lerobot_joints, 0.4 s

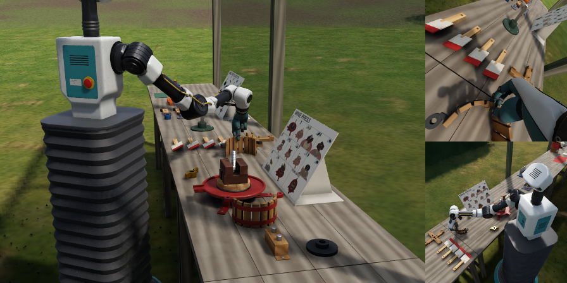R joints 37 26 59 35 -82 -42, 538 -426 78, -22 -13 -97, 84 48 -25, 3, tips 15 38 125, 24 56 126, 6 56 125, -10 41 57, -22 41 51. Torso joints 438. Base. Camera -1541 -1044 684, 90 33 -28, 34 -94 -1
{"j1.pos": 37.4, "j2.pos": 25.5, "j3.pos": 59.4, "j4.pos": 35.0, "j5.pos": -82.3, "j6.pos": -42.5, "grip.pos": 4, "thumb_x.pos": 14.9, "thumb_y.pos": 37.7, "thumb_z.pos": 124.5, "index_x.pos": 23.9, "index_y.pos": 55.8, "index_z.pos": 125.7, "middle_x.pos": 6.0, "middle_y.pos": 56.3, "middle_z.pos": 125.2, "ring_x.pos": -9.6, "ring_y.pos": 41.3, "ring_z.pos": 56.7, "little_x.pos": -21.7, "little_y.pos": 41.5, "little_z.pos": 51.4, "t1.pos": 438.2, "forward.pos": 0.0, "left.pos": 0.0, "turn_left.pos": 0.0}

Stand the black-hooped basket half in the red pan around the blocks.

{"j1.pos": 36.9, "j2.pos": 25.4, "j3.pos": 65.0, "j4.pos": 33.5, "j5.pos": -86.0, "j6.pos": -37.1, "grip.pos": 0, "thumb_x.pos": 17.1, "thumb_y.pos": 57.3, "thumb_z.pos": 117.1, "index_x.pos": 21.8, "index_y.pos": 46.1, "index_z.pos": 122.1, "middle_x.pos": 5.5, "middle_y.pos": 47.4, "middle_z.pos": 120.8, "ring_x.pos": -10.6, "ring_y.pos": 42.3, "ring_z.pos": 55.7, "little_x.pos": -21.3, "little_y.pos": 41.2, "little_z.pos": 51.6, "t1.pos": 438.2, "forward.pos": 0.1, "left.pos": 0.0, "turn_left.pos": 0.0}
